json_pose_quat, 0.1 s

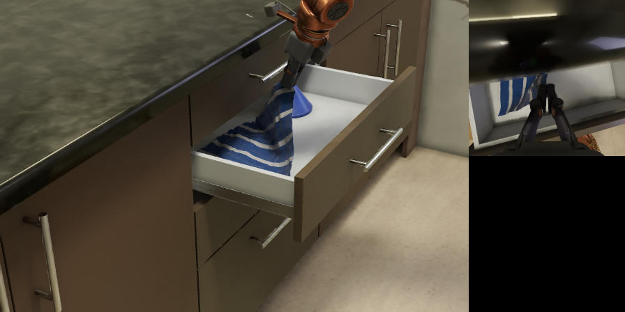R 261 652 172, 39 24 -89, 75 -65 15, 2. Camera -1192 815 779, 88 -3 -47, -4 -100 -2
{"arm": {"position": [0.261, 0.652, 0.172], "rotation": [0.028, -0.877, -0.420, -0.234], "gripper": 0.002}}

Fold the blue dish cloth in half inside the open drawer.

{"arm": {"position": [0.260, 0.653, 0.176], "rotation": [0.030, -0.876, -0.421, -0.235], "gripper": 0.000}}
